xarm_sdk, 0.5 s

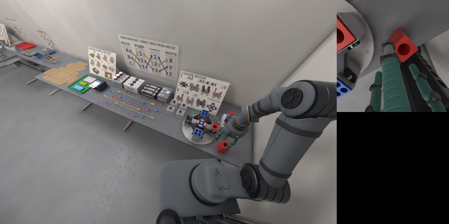R 297 -209 934, 0 1 -100, -27 -96 -1, 71. Base. Camera 14 165 1632, 61 -3 -79, -5 -100 0
arm.set_servo_cartesian([297.2, -209.1, 933.6, -179.6, 0.0, -15.9])
arm.set_gripper_position(471)
base.move(0.0, 0.0, 0.0)

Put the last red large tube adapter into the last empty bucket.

arm.set_servo_cartesian([281.6, -237.6, 926.6, -180.1, -0.1, -13.4])
base.move(0.0, -0.1, 0.0)
